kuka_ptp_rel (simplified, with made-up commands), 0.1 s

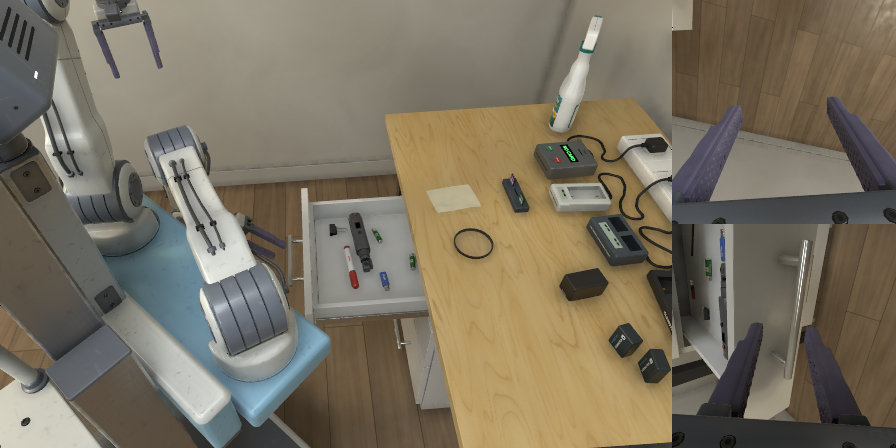R joints -69 77 81 -50 61 64, 572 120 76, 50 -55 -66, -48 46 -75, 39. L joints 45 4 101 0 76 20, 525 430 500, 0 0 -100, -90 43 0, 80. Torso joints 561. Camera 85 -551 1043, 50 46 -73, 66 -75 -3

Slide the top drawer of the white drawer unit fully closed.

R: PTP_REL {A1 0.96, A2 1.05, A3 -0.37, A4 -1.09, A5 -0.69, A6 0.63}
